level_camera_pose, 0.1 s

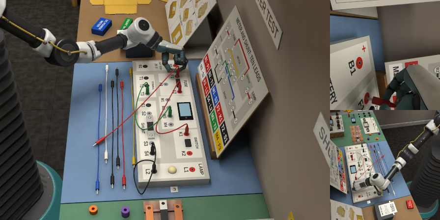R 90 1069 1315, 31 75 -58, 91 -7 41, 1, tips 17 35 106, 18 55 109, 6 45 63, -10 43 56, -22 42 51. Base. Camera 1131, 2 69 72, 100 -3 0
R522767579531575442591493541001t500500500i500500500m500500500r500500500l500500500 B500500500

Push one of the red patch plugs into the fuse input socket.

R522768580533573440591493542000t503516491i504484489
